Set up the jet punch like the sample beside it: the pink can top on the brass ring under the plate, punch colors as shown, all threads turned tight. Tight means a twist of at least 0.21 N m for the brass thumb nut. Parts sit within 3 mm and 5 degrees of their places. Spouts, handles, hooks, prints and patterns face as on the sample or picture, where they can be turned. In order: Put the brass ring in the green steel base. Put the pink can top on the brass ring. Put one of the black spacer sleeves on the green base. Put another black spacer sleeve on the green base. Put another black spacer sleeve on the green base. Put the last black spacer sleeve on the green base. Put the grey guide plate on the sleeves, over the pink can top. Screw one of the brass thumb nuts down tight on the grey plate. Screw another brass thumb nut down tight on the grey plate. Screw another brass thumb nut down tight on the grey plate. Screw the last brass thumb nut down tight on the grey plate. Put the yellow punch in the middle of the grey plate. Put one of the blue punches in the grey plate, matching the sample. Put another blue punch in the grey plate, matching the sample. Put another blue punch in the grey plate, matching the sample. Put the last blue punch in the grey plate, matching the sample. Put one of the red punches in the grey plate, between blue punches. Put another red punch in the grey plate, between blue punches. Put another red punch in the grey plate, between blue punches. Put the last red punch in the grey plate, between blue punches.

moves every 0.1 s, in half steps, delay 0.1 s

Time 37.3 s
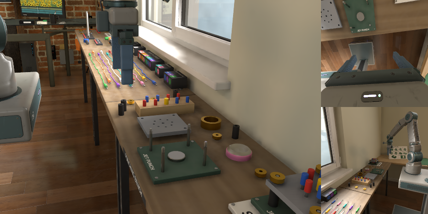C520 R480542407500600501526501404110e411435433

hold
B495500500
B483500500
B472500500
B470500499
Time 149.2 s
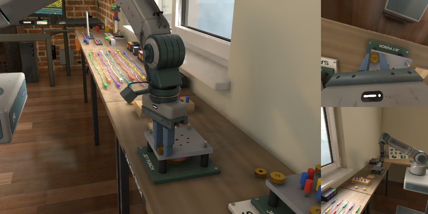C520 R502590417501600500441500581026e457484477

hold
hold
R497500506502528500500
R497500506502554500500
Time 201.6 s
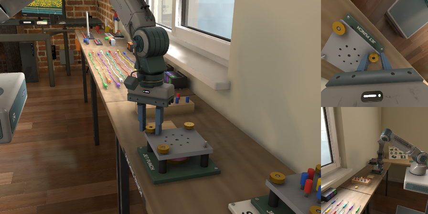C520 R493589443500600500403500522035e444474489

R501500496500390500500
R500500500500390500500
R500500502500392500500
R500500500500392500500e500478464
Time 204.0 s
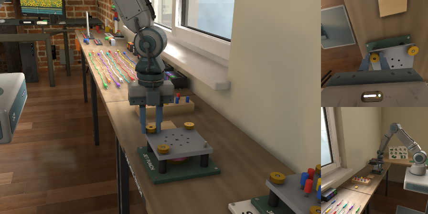C520 R493589443500600500600500502026e443458452

R500500502500606500500e501508547
R500500502500610500500
R498500502500612500500
R498500502502612500500
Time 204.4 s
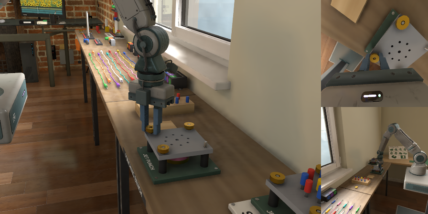C520 R493589443500600500578500437026e443459459

R498502502502610500500e503514547
R498502502500610500500
R498502502500610500500
R497502504502610500500
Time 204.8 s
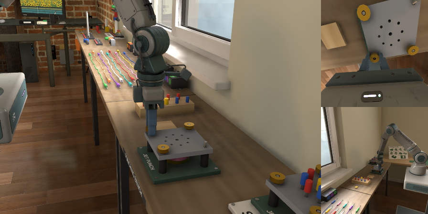C520 R494589442500600500497500400026e444463471

R497502504502610500500
R497502504502610500500
R497502504502610502500e500528549
R500502502500612502500
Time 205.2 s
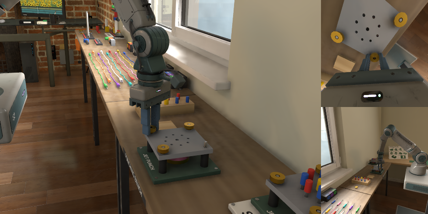C520 R493589443500600500425500434025e444467480

R499502504500612500500
R499502504500610500500
R497502504502610500500
R497502504502610500500e502532539
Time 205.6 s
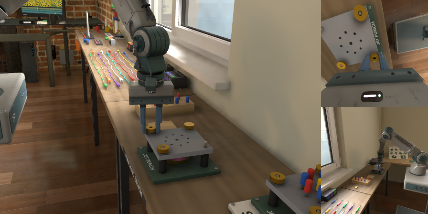C520 R493589443500600500400500499025e444472487

R497502504502610500500
R497502504500612500500
R497502504500612502500
R497502504502610502500e499534530
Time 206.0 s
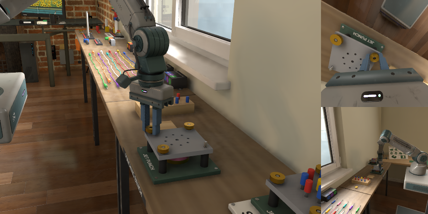C520 R494589442500600500439501580025e444479495

R495502503502610500500
R495502503502610500500
R495502503502610502500e500530522
R495502505502602502500
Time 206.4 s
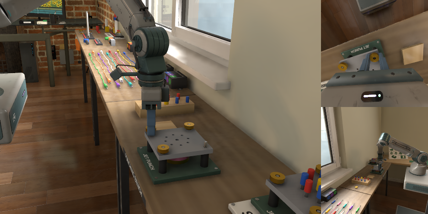C520 R494589442500600500516500599025e444486501

R495502505502590502500
R495502505502554502500
R495502505502520500500
hold
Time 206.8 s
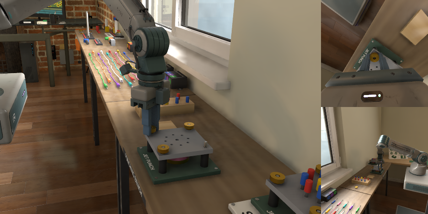C520 R494589442501600499556500583025e444489503

hold
R495502505502462502510e501494496
R495502505502424502500
R497502506502400500500
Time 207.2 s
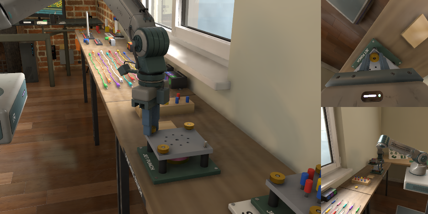C520 R493589443500600500533500595035e443487502

R500500500500394500500e501474480
R500500498500392500500
R500500498500392500500e502474476
R498500498500392500500
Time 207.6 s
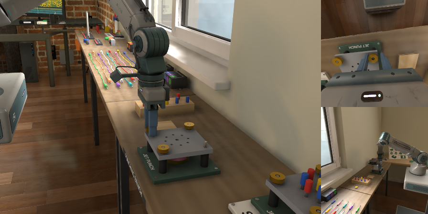C520 R493589443500600500456500590035e444481497

R500500498500390500500e500472474
R500500500500390500500
R500498498500392500500
R500498500500392500500e501474470
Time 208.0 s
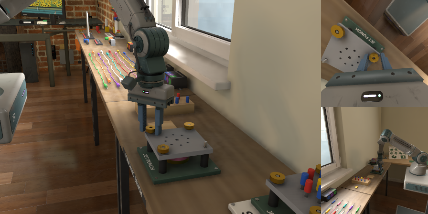C520 R493590443500600500408500540035e444477493

R500500500500392500500
R500500502500390500500
R500500500500390500500
R500498498500392500500e500476464
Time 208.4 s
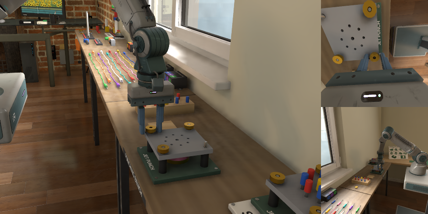C520 R493589443500600500408500461035e444471485

R500500500500392500500
R500500500500392500500
R500500498500392500500
R500498500500392500500e500482462
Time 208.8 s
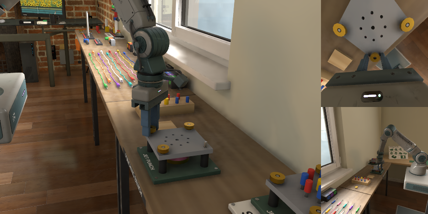C520 R493590443500600500464500407035e444466476

R500500500500392500500
R500500500500392500500
R500500498500392500500
R500498500498392500500
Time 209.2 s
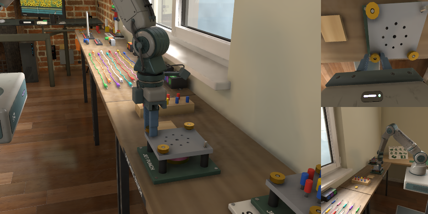C520 R493590443500600500542500409035e444462467

R500500500498392500500e498490463
R500500500500392500500
R500500498500392500500
R500498498500392500500e500492462
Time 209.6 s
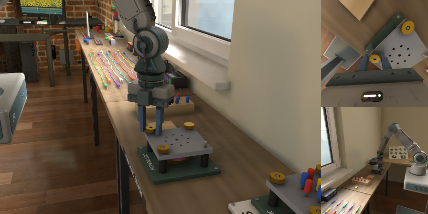C520 R493590443500600500597500477035e444459456

R500498500500392500500
R500500500500392500500
R500500500500392500500
R500500500500400500500
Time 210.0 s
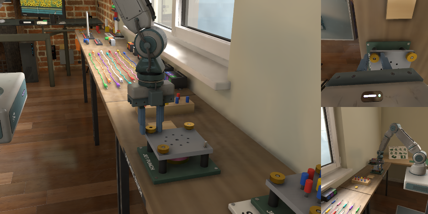C520 R493589443500600500584500554035e444458447

R500500500500414500500
R500500500500448500500
hold
R500500502500498500500
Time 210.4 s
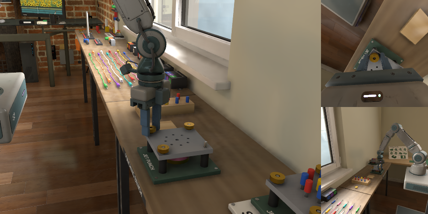C520 R493589443500600500555500583035e443458442

R498500500
R498500498500506500465e498500510
R500500500500536500500
R500500502500570500500
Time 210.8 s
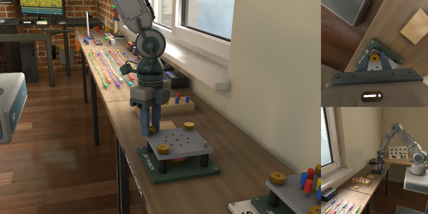C520 R493589443500600500564500577027e443458444

R500500502500594500500
R500500502500604500500
R500500502500606500500
R500500502502606500500e501506545
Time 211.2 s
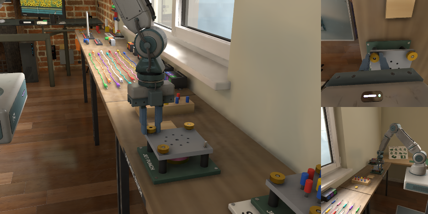C520 R493589443500600500599500515027e444458452

R500500502502608500500
R500500502500606500500
R500500502500606500500
R500500502500606500500
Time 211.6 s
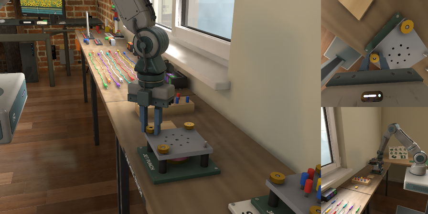C520 R493589443500600500580500440027e444460461

R500500502500606500500
R498500502500606500500e501514547
R497500504500608500500
R497500504500608500500
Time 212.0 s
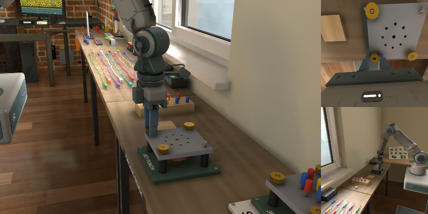C520 R493589442500600500524500403027e444462468

R497502504502606500500
R497502504502606500500e501522543
R497502504502606500500
R497502504502606500500
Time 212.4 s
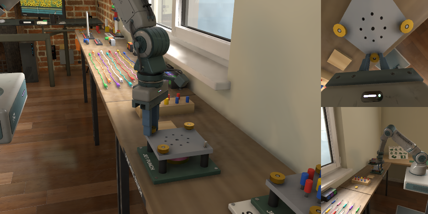C520 R493589442500600500447500415027e444466477

R497502504502606500500
R497502504500606500500e499528544
R497502504500606500500
R497502504502606500500
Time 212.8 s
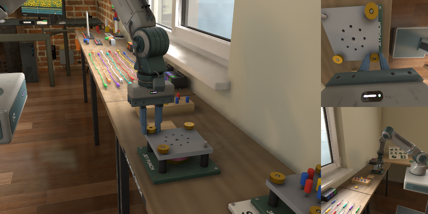C520 R493589442500600499403500477027e444471485

R497502504502606500500
R497502504502608500500e500532536
R497502506502608502500
R497502506502606502500
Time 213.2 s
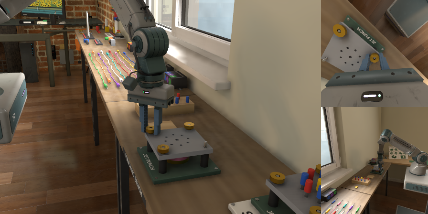C520 R494589442501600500416501554027e444477492

R497502506502606502500
R497502506502606500500e500532528
R497502506502606500500
R497502504502606502500
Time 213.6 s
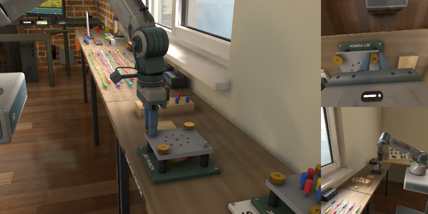C520 R494589442501600500488500599027e444485500

R497502506502600502500
R497502506502586502500e499524518
R497502506500552500500
hold
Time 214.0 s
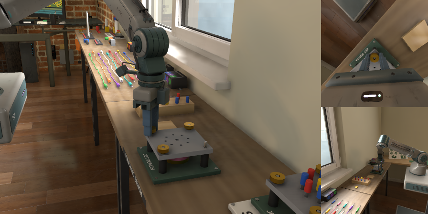C520 R494589442501600499546500589027e444489503

R497502506502502502500
hold
hold
R497502506502462500510
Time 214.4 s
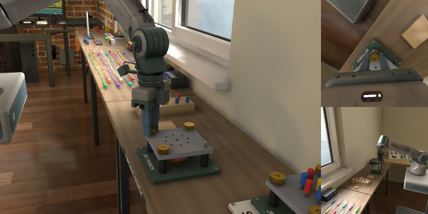C520 R494589442500600499548500588027e444489503

R497502506502424500508
R498502502500402502500e501478482
R498500498500394500500
R500500500500390500500e501474478
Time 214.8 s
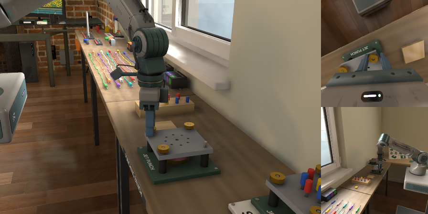C520 R493590443500600500484500599035e444484499

R500500498500392500500
R500500498500392500500
R500500498500392500500e500472472
R500498500500390500500
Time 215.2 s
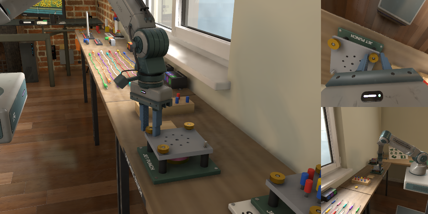C520 R493590443500600500424500565035e444480495

R500500500500390500500
R500498500500392500500e501474470
R500500500500392500500
R500500502500390500500
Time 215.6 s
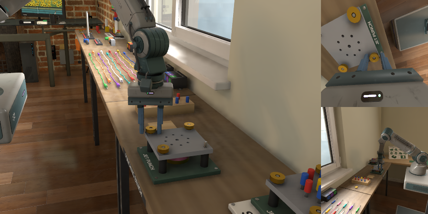C520 R493590443500600500402500481035e444472487

R500500500500392500500
R500498498500392500500e499478465
R500498500500392500500
R500500500500392500500
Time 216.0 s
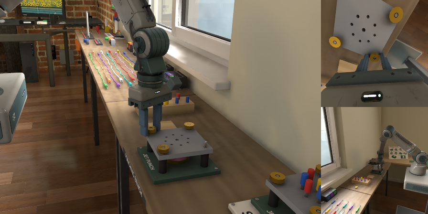C520 R493590443500600500438500422035e444468481

R500500498500392500500
R500500498500392500500
R500500500500392500500e500484462
R500500500500392500500
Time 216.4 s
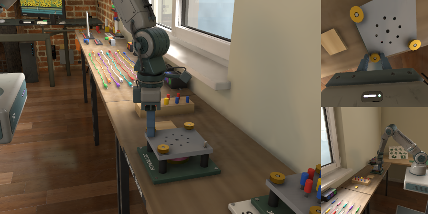C520 R493590443500600500523500403035e444463469

R500500500498390500500
R500498500500390500500
R500498500500392500500
R500500498500392500500e498490461
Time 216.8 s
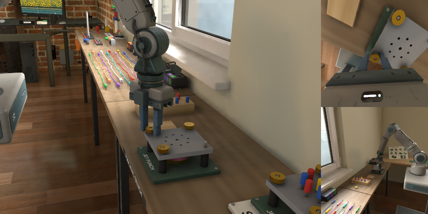C520 R493590443500600500586500449035e444460460

R500500500500392500500
R500500500500392500500
R500500498500392500500
R500500498500392500500
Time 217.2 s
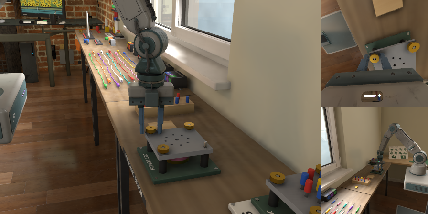C520 R493590443500600500596500527035e444458451

R500500500500394500500e499496465
R500500500500402500500
R500500500500414500500
R500500500500448500500
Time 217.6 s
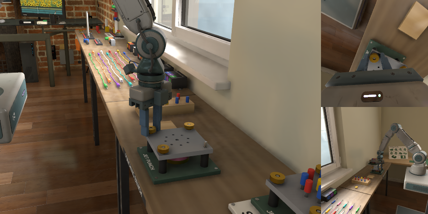C520 R493590443500600500554500584035e444458444

R498500500500480500500
hold
hold
R500500500500538500465
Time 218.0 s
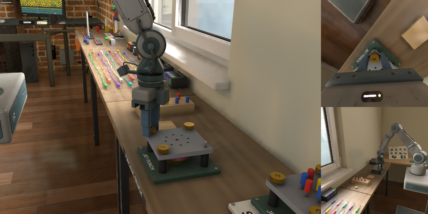C520 R493590443500600500546500589035e444458443

R500500500500576500500
R500500502500598498500
R500500502500606500500e499502544
R500500502500608500500
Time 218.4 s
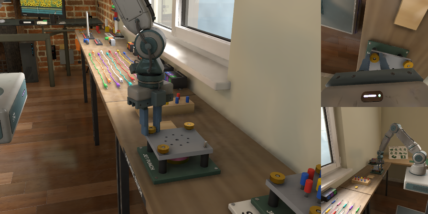C520 R493590443500600500586500551026e444458447

R500500500500608500500
R500500500500608500500e501506545
R500500500500610500500
R498500500500610500500
